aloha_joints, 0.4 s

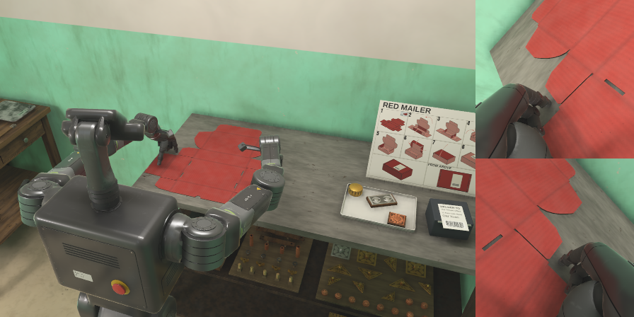R joints 76 14 -79 31 71 -51 9, 700 -184 857, -11 -2 -99, 98 17 -12, 72, tips 15 -12 123, 15 106 124, 6 44 75, -10 40 66, -22 39 60. L joints 76 17 -77 26 77 -50 -2, 702 248 857, -11 2 -99, -98 18 12, 72, tips 15 12 123, 15 -106 124, 6 -44 74, -10 -40 66, -21 -39 60. Torso joints 317. Base. Camera -594 -537 1944, 75 28 -60, 33 -94 -3
[1.330, 0.301, -1.346, 0.457, 1.349, -0.876, -0.042, 0.75, 0.015, 0.012, 0.123, 0.015, -0.106, 0.124, 0.006, -0.044, 0.074, -0.010, -0.040, 0.066, -0.021, -0.039, 0.060, 1.327, 0.237, -1.373, 0.539, 1.238, -0.889, 0.164, 0.75, 0.015, -0.012, 0.123, 0.015, 0.106, 0.124, 0.006, 0.044, 0.075, -0.010, 0.040, 0.066, -0.022, 0.039, 0.060, 0.317, 0.000, 0.000, 0.000]

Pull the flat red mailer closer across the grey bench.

[1.324, 0.342, -1.367, 0.560, 1.319, -0.887, 0.039, 0.74, 0.015, 0.012, 0.123, 0.016, -0.106, 0.124, 0.006, -0.044, 0.075, -0.010, -0.041, 0.066, -0.021, -0.039, 0.060, 1.337, 0.263, -1.433, 0.610, 1.254, -0.891, 0.227, 0.75, 0.015, -0.012, 0.123, 0.016, 0.106, 0.124, 0.006, 0.044, 0.075, -0.011, 0.040, 0.066, -0.022, 0.039, 0.060, 0.316, 0.000, 0.000, 0.000]
